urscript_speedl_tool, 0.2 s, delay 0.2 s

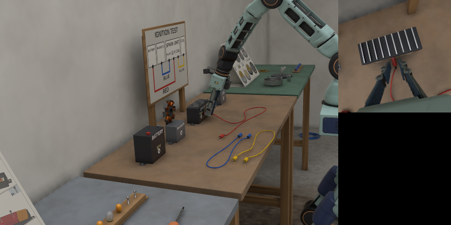R 157 509 1824, -31 94 13, 42 1 91, 27. Base. Camera 1414, -2 27 96, 100 7 0

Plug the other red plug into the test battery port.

speedl(in_tool([-0.051, -0.028, -0.128, 0.06, 0.00, -0.16]), a=5)
rq_move(204)
set_base([0.000, 0.000, 0.00])
